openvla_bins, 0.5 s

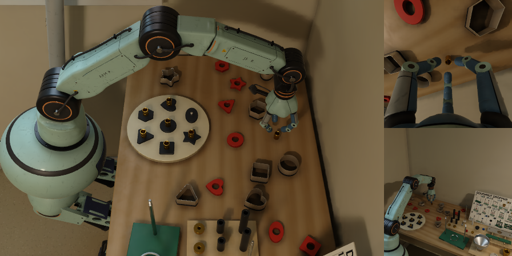R 256 -9 1407, 0 60 80, 85 -42 32, 32, tips 0 -24 146, 21 12 147, -20 12 146. Base. Camera 1987, 0 -60 -80

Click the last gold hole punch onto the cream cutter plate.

134 131 131 128 128 128 57 128 128 128 128 128 128 128 128 128 128 128 128
